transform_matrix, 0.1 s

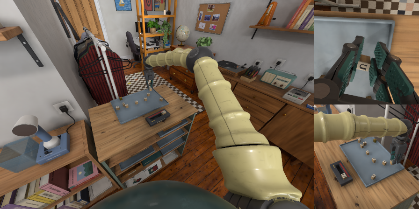R 1001 -185 70, 1 -1 -100, 5 -100 1, 21. Camera 133 -22 612, 73 -20 -66, -26 -97 0
matrix: 0.999 0.046 0.011 1.001 0.046 -0.999 -0.006 -0.185 0.011 0.006 -1.000 0.070; gripper: 0.021

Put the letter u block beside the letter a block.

matrix: 0.974 0.227 0.010 0.959 0.228 -0.974 -0.012 -0.185 0.008 0.014 -1.000 0.101; gripper: 0.000
